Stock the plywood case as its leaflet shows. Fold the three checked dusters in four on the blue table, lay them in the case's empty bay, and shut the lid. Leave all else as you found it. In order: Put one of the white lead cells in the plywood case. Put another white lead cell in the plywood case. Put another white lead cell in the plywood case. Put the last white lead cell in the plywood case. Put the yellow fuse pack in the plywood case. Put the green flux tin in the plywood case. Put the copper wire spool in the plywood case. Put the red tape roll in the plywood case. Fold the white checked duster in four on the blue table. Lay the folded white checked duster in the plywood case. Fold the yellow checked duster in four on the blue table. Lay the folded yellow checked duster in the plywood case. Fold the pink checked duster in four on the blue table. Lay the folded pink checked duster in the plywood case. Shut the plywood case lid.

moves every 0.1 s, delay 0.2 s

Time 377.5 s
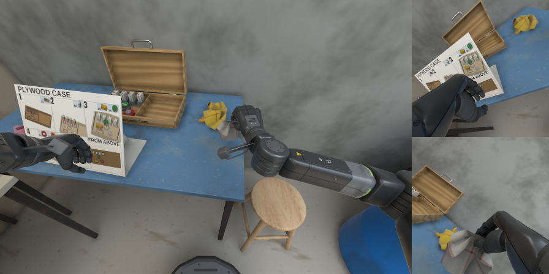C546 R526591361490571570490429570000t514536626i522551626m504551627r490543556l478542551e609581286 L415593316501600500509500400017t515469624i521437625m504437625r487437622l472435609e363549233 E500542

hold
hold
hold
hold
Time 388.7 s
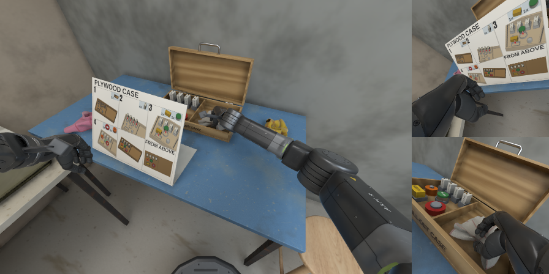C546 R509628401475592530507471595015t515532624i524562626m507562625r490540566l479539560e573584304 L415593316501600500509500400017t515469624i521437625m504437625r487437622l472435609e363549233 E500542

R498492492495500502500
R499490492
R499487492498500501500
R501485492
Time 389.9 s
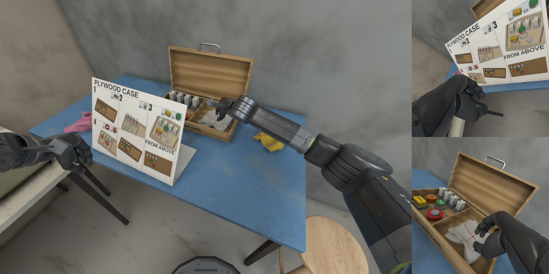C546 R516610392474592528507472596015t515532624i524562626m507562625r490540566l479539560e586578302 L415593316501600500509500400017t515469624i521437625m504437625r487437622l472435609e363549233 E500542

R531488479503502495500
R532491477504502494500
R532492477504503493500
R532494476504503494500e527494482
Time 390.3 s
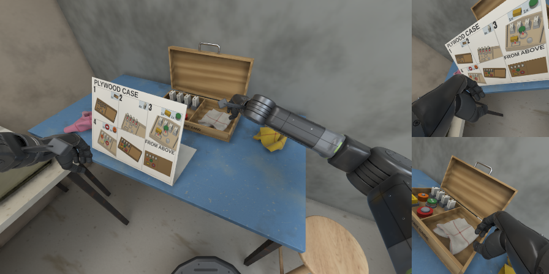C546 R528603385480592534508467594015t515532624i524562626m507562625r490540566l479539560e597576297 L415593316501600500509500400017t515469624i521437625m504437625r487437622l472435609e363549233 E500542

R532494475503503494500
R531496474503502494500
R529498473503502494500
R528501472504503494500
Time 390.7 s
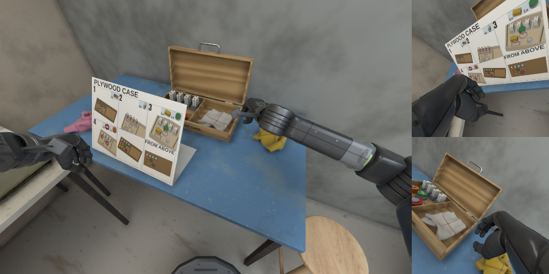C547 R541601375490591539508461592015t515532624i524562626m507562625r490540566l479539560e608574290 L415593316501600500509500400017t515469624i521437625m504437625r487437622l472435609e363549233 E500542

R527503470504503495500
R527504470503503495500
R527504469503502494500
R520503476502502495500
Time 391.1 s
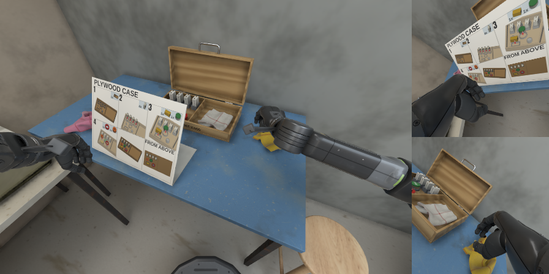C546 R552602364498589545508456589015t515532624i524562626m507562625r490540566l479539560e618574280 L415593316501600500509500400017t515469624i521437625m504437625r487437622l472435609e363549233 E500542

R510502487e508495490
R503500497
hold
R500500501500500500500
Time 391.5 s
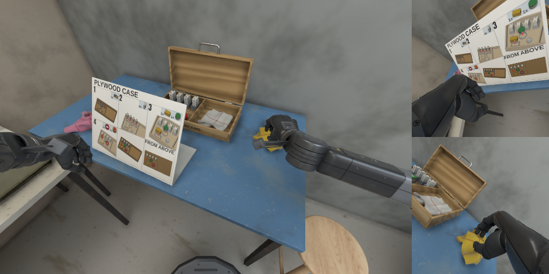C546 R559603357504588547508453588015t515532624i524562626m507562625r490540566l479539560e624573272 L415593316501600500509500400017t515469624i521437625m504437625r487437622l472435609e362549234 E500542

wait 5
R500500500
hold
hold
hold
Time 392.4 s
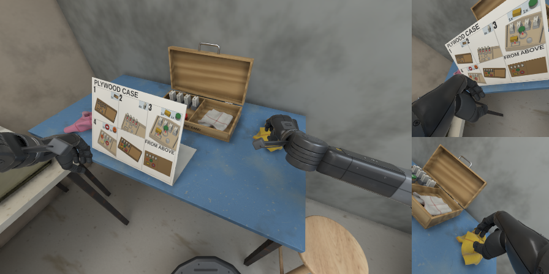C546 R559603357504588547508453588015t515532624i524562626m507562625r490540566l479539560e624572272 L415593316501600500509500400017t515469624i521437625m504437625r487437622l472435609e363549234 E500542

R500507512496502501500t500494500i500507499m500506500
R499514524491504501500t500490500i500511499m500510500
R498518533489505502500i500509500
R498518532489505502500
R499518531489505502500
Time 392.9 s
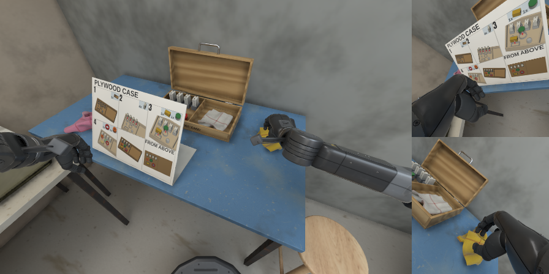C546 R558606361504591542511458590026t515526624i524568625m507568625r490540566l479539560e621573276 L415593316500600500509500400017t515469624i521437625m504437625r487437622l472435609e362549234 E500542

R499519529489505501500e478501524
R500521527489504501500
R501523525489504502500
R502524521489505503500
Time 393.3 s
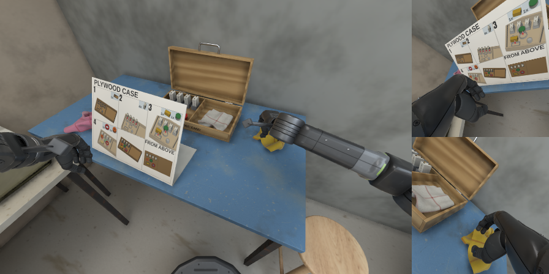C546 R558614373504596527518473595035t515522624i524572625m507572625r490540566l479539560e613575285 L415593316500600500509500400017t515469624i521437625m504437625r487437622l472435609e363549233 E500542

R502523517490505503500
R502522512493503502500
R502520508496502501500
R502517504498501500500
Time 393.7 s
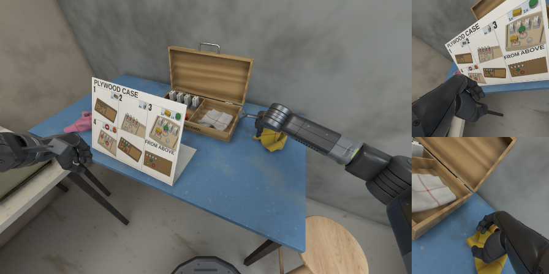C546 R558624381502599511524489596035t515522624i524572625m507572625r490540566l479539560e604576292 L415593316501600500509500400017t515469624i521437625m504437625r487437622l472435609e363549233 E500542

R502514502
R502511500
R501510499
R500506499
